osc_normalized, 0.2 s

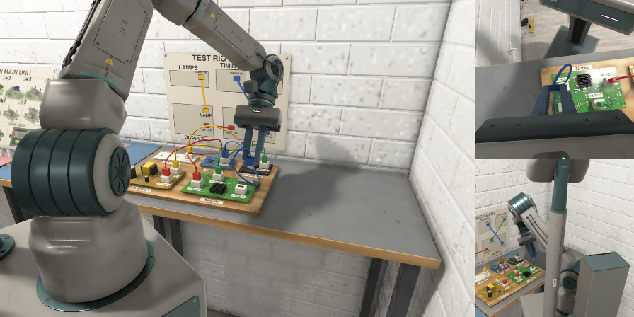R 454 86 914, -48 -28 -83, -50 86 0, 18. Base. Camera -9 -413 1204, 59 70 -40, 76 -65 -1

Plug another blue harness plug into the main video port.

[-0.113, 0.042, -0.117, -0.039, 0.049, 0.053, 1.00, 0.000, 0.000, 0.000]
